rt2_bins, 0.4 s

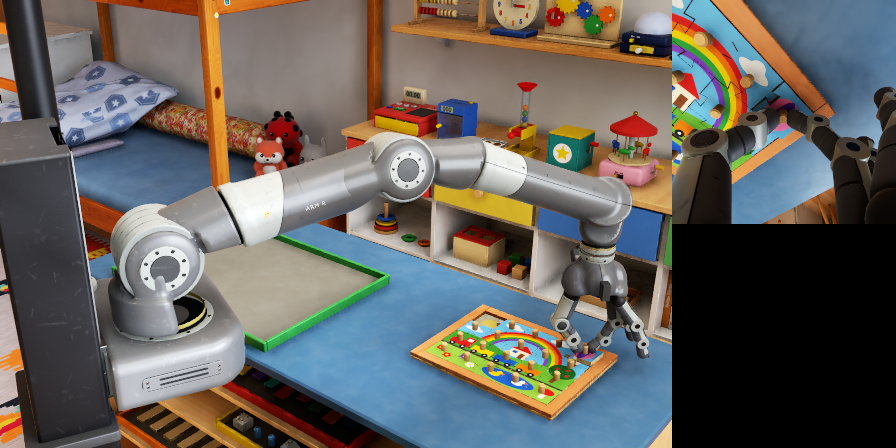R 815 -65 44, 0 0 -100, 93 -37 0, 6, tips 0 -17 175, 30 98 175, 0 12 178, -30 96 176. Base. Camera -130 -1078 845, 37 84 -39, 91 -40 -2

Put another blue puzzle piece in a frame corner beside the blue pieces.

0 128 128 130 128 128 128 255 128 128 128 128 128 128 128 128 128 128 128 128 128 128 128
